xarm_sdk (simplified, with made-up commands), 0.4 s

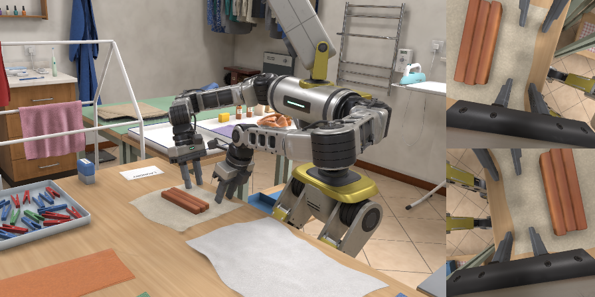R 384 -121 36, -8 31 -95, 97 25 0, 34. L 352 4 36, 8 -32 -94, -97 -25 0, 34. Base. Camera 941 926 549, -50 -80 -32, -85 52 4
right.set_servo_cartesian([383.9, -120.6, 35.5, 180.0, -19.0, 104.3])
right.set_gripper_position(264)
left.set_servo_cartesian([351.7, 3.6, 35.5, -179.9, -19.2, -75.6])
left.set_gripper_position(260)
base.move(0.0, 0.0, 0.0)

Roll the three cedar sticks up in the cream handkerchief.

right.set_servo_cartesian([390.3, -118.9, 34.5, 179.7, -19.0, 104.4])
right.set_gripper_position(164)
left.set_servo_cartesian([358.1, 5.7, 33.5, -179.8, -19.2, -75.3])
left.set_gripper_position(163)
base.move(-0.2, 0.0, 0.0)
